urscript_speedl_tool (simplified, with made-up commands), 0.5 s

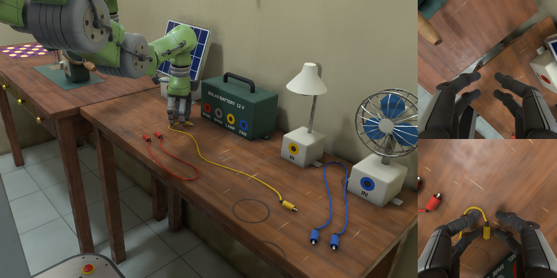R -83 498 1067, -3 100 1, 18 -1 98, 29, tips 19 -22 147, 18 22 147, -18 20 147, -18 -21 147. L -327 387 1285, 3 100 5, 100 -3 4, 24, tips 18 20 147, 18 -20 147, -18 -20 147, -18 20 146. Base. Camera 522, 1 47 88, 100 -2 0

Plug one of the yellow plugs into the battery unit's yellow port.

right: speedl(in_tool([-0.006, -0.007, -0.028, -0.08, -0.04, -0.07]), a=5)
right: rq_move(197)
right: set_thumb([0.000, 0.000, 0.000])
right: set_index([0.000, 0.000, 0.000])
right: set_middle([0.000, 0.000, 0.000])
right: set_ring([0.000, 0.000, 0.000])
left: speedl(in_tool([-0.001, -0.001, -0.001, 0.00, 0.00, 0.00]), a=5)
left: rq_move(206)
left: set_thumb([0.000, 0.000, 0.000])
left: set_index([0.000, 0.000, 0.000])
left: set_middle([0.000, 0.000, 0.000])
left: set_ring([0.000, 0.000, 0.000])
set_base([0.000, 0.000, 0.000])
